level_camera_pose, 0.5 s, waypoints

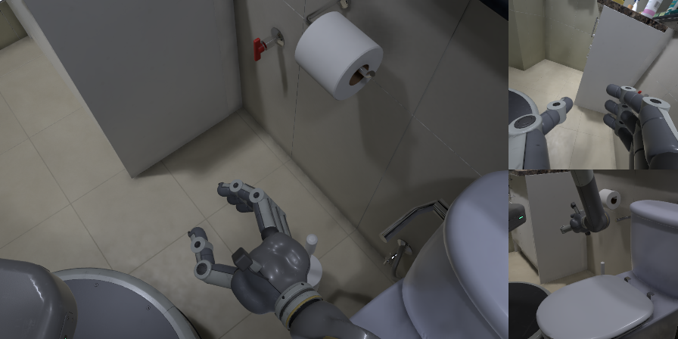R -67 665 258, -56 30 77, 72 -28 64, 56, tips 0 -48 176, 30 31 178, 0 31 178, -30 31 178. Camera 1297, -3 89 45, 100 3 0
R483666314444530577572472564056t500500500i500500500m500500500r500500500

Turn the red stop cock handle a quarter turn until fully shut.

R483666324426548548532463587035t500513499i500494500m500494500r500494500
